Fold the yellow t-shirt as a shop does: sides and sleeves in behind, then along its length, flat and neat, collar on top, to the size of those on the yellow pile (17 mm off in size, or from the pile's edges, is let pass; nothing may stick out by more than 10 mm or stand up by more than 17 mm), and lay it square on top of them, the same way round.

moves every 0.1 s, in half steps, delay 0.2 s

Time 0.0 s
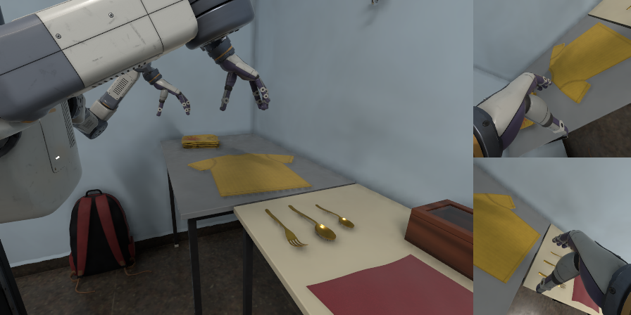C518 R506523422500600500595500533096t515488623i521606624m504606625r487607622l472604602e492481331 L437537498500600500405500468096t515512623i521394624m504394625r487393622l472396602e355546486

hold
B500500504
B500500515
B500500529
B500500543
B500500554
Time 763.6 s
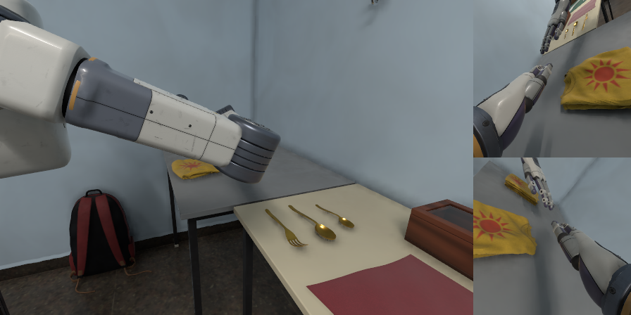C518 R495572464505596528515472595030t556604575i527643597m504653602r482645598l460623585e505533346 L464572519523597489419525553029t555396574i527357596m504347602r482355598l460379588e379536483

R490500510500496500500 L484500508500498500500 B500500493
R488500513500496500500 L480500510500496500500 B500500492
R484500515500496500500 L474500511500496500500 B500500490
R480500520500496500500e496492519 L470500513500494500500 B500500488
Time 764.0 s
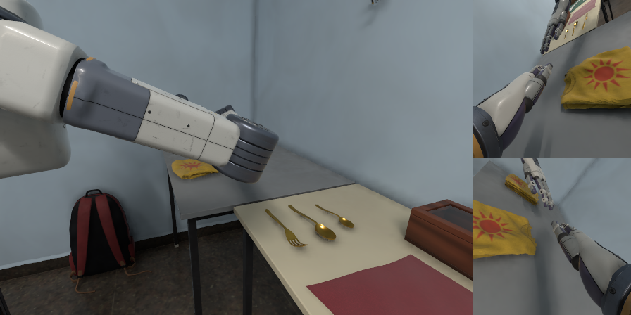C518 R495572464505596528514472595030t556604575i527643597m504653602r482645598l460623585e504533345 L464572519523597489419525553029t555396574i527357596m504347602r482355598l460379588e379536483

R477500523500494500500 L466500515500494500500 B500500486
R475500523500494500500 L464500518500494500500 B500500485
R472500527500492500500 L460502520499494502500 B500500483
R471500528500492500500 L457500520500492500500 B500500482
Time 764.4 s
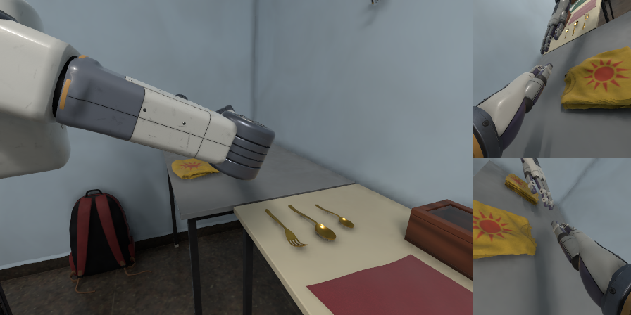C518 R495573464505596528514472595030t556604575i527643597m504653602r482645598l460623585e502532345 L464573519523597490419525553029t555396574i527357596m504347602r482355598l460379588e378537484

R469500531500492500500 L453500519500492500500 B500500481
R469500531500492500500 L449500521500492500500e451494505 B500500480
R466500532500492500500 L449500524500490500500 B500500479
R465500533500492500500 L446500525500490500500 B500500478
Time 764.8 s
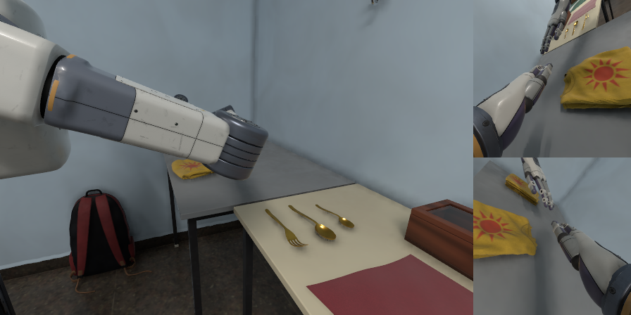C518 R495573464505596528514472595030t556604575i527643597m504653602r482645598l460623585e500531345 L464573519523597489419525553029t555396574i527357596m504347602r482355598l460379588e377537485

R462500537500490500500 L443500525500490500500 B500500477
R462500537500490500500 L442500527500490500500 B500500476
R462500537500490500500 L443500525500492500500 B500500476
R462500537500490500500 L443500525500492500500 B500500477
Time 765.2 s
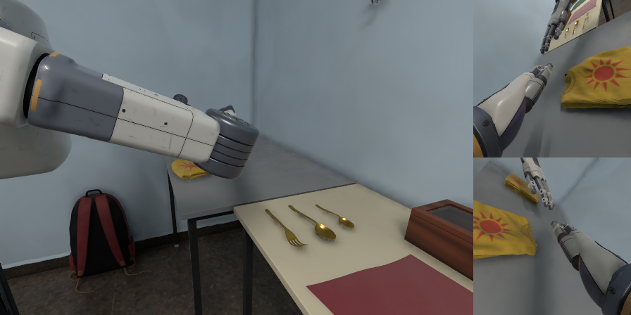C518 R495573464505596527514472595030t556604575i527643597m504653602r482645598l460623585e495530345 L464573519523597490418525552029t555396574i527357596m504347602r482355598l460379588e374536487

R461500538500490500500 L443500525500490500500 B500500477
R461500535500490500500e485490536 L442500527500490500500 B500500476
R463500535500490500500 L443500525500490500500 B500500477
R465500533500492500500 L446500525500490500500 B500500477
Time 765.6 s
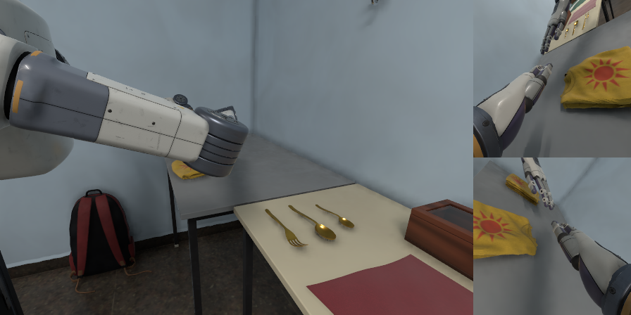C518 R495573464504596527514472595030t556604575i527643597m504653602r482645598l460623585e491529345 L464573519523597490419525553029t555396574i527357596m504347602r482355598l460379588e373534488

R465498533502492501500 L447500523500492500500e452478504 B500500478
R465500533500492500500 L450500523500492500500 B500500479
R469500531500492500500 L452500524499492502500 B500500481
R470500530500492500500 L454500521499492502500 B500500482
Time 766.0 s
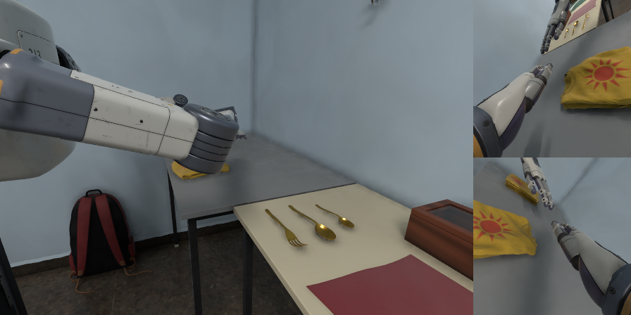C518 R495572464504596528515472595030t556604575i527643597m504653602r482645598l460623585e488528345 L464572519523597490419525553029t555396574i527357596m504347602r482355598l460379588e372531489

R472500527500492500500 L457500520500492500500 B500500483
R473500525500494500500 L462500517500494500500 B500500484
R477500523500494500500 L465500516500494500500 B500500485
R480500520500494500500 L469500514500494500500 B500500487
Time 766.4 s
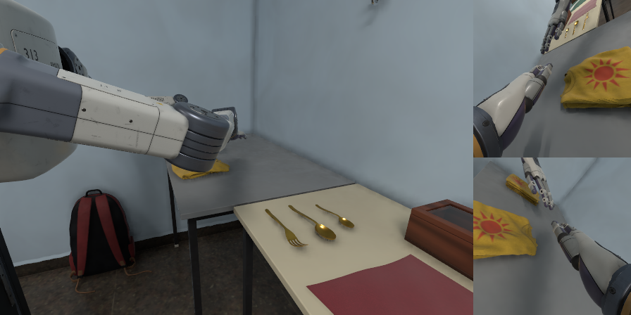C518 R495572464504596527514472595030t556604575i527643597m504653602r482645598l460623585e483528346 L464572519522597489419525553029t555396574i527357596m504347602r482355598l460379588e372526490

R482500517 L474500511500496500500 B500500489
R486500515501498498500 L478500509e483488500 B500500491
R489500512501496498500 L482500507500498500500 B500500493
R491500508 L488500506l500498497 B500500495
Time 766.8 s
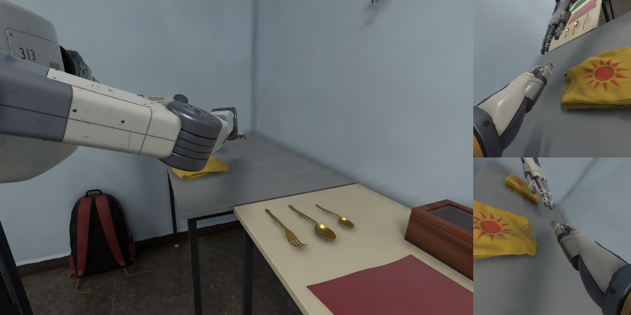C518 R495572464505596528515472595030t556604575i527643597m504653602r482645598l460623585e480528346 L464573519522597489419525553029t555396574i527357596m504347602r482355598l460379587e372524491

L492502504500498500500 B500500497
R499500502
hold
Ll499498498
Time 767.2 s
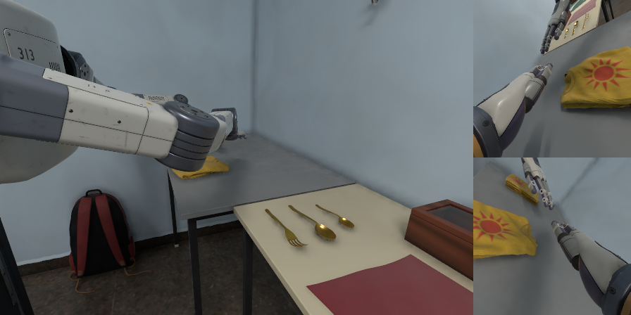C518 R495572464505596528514472595030t556604575i527643597m504653602r482645598l460623585e479528346 L464573519523597489419525553029t555396574i527357596m504347602r482355598l461379588e372523491

hold
Ll499498497
Ll500498497
Ll500499499
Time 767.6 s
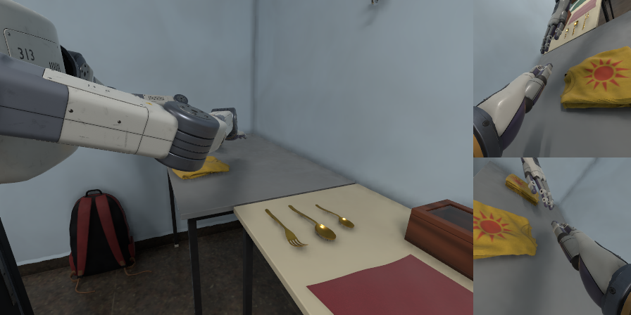C518 R495572464505596528514472595030t556604575i527643597m504653602r482645598l460623585e479528346 L464573519523597489419525553029t555396574i527357596m504347602r482355598l460377586e372523491

Ll500501500
Ll500501501
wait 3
R500498500e503504500 L500498500e499502502
Re504508498 Le496508502
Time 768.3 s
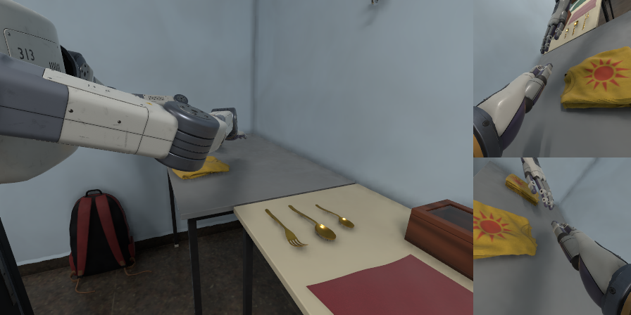C518 R495572464505596528514472595030t556604575i527643597m504653602r482645598l460623585e479528346 L464573519523597489419525553029t555396574i527357596m504347602r482355598l460377585e372523491

Re507512498 Le496512502
Re507514498 Le496514502
Re508518499 Le495520504
Re508518499 Le495522504
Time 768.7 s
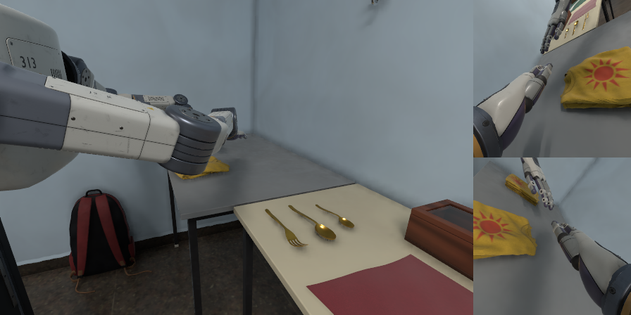C518 R495572464505596528514472595030t556604575i527643597m504653602r482645598l460623585e481530346 L464572519523597490419525553029t555396574i527357596m504347602r482355598l460377585e371526491

Re508520499 Le498526503
Re507520500 Le498526503
Re507520500 Le498528503
Re506518499 Le499526502
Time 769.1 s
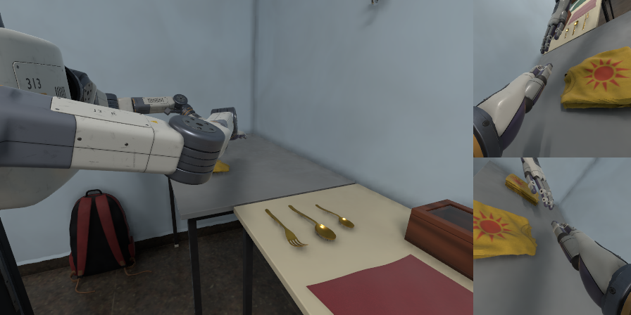C518 R495572464505596528514472595030t556604575i527643597m504653602r482645598l460623585e482534346 L464572519523597490419525553029t555396574i527357596m504347602r482355598l460377585e370531492

R500500500e504514501 Le500522503
Re503512500 L500500500e502518501
R500502500e502510501 L500502500e502514501
hold
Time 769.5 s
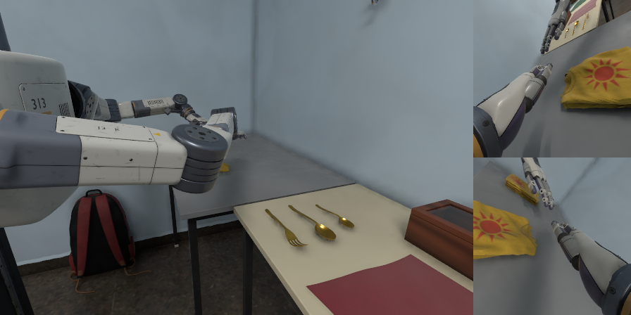C518 R495572464505596528514472595030t556604575i527643597m504653602r482645598l460623585e483538346 L464572519523597489419525553029t555396574i527357596m504347602r482355598l460377585e370536492

hold
hold
hold
hold
R504500495 L507502498 B500500502
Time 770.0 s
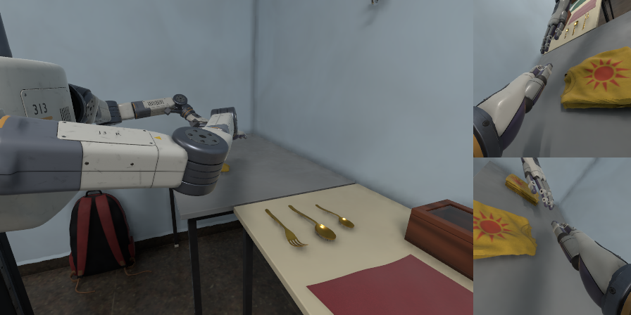C518 R495572464505596528514472595030t556604575i527643597m504653602r482645598l460623585e483538346 L464572519523597489419525553029t555396574i527357596m504347602r482355598l460377585e370537492

R510500490500502500500 L516502492500502500500 B500500506
R515500486500504500500 L523500490500504500500 B500500509
R516500485500506500500 L523500490500506500500 B500500511
R514500485 L519500492 B500500510
R507502490 L512500494 B500500506
